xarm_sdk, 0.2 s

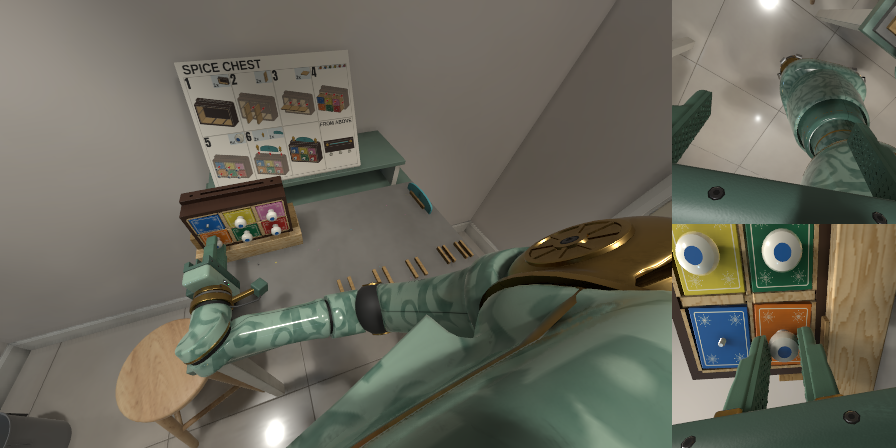R 551 -13 898, 94 -33 -5, -11 -16 -98, 23. L 307 275 1086, 0 0 -100, 0 -100 0, 110. Base. Head -37 49. Camera 156 -47 1304, 53 -40 -75, -61 -80 0
right.set_servo_cartesian([550.6, -13.0, 897.6, -92.8, -10.9, -108.8])
right.set_gripper_position(178)
left.set_servo_cartesian([307.2, 274.8, 1085.7, 179.9, 0.2, 0.2])
left.set_gripper_position(850)
base.move(0.0, 0.0, 0.0)
head.move(-37.2, 48.5)

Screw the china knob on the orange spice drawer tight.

right.set_servo_cartesian([549.6, -13.0, 897.2, -93.0, 4.9, -109.8])
right.set_gripper_position(144)
left.set_servo_cartesian([307.3, 274.5, 1085.6, 179.9, 0.3, 0.2])
head.move(-37.1, 48.5)
